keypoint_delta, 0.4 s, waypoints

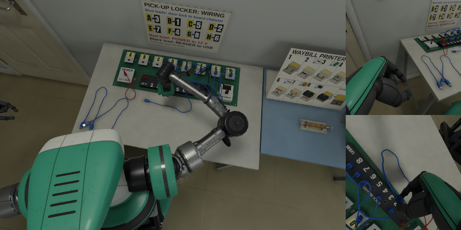R -21 889 462, -7 74 67, 8 68 -73, 2, tips 15 35 124, 16 59 126, 7 45 62, -10 43 56, -22 42 51. L -723 846 291, 60 79 -9, -21 5 -98, 9, tips 15 -29 124, 15 -64 126, 7 -43 74, -10 -40 66, -21 -39 59. Base. Camera 1061, 0 95 32, 100 0 0

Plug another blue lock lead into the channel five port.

R543502496517497504533488515t505526489i505472488m500500501r500499500l500500500 L500500500499500496501500504t500500500i501499500m500500500r500500500l501500500 B500500500
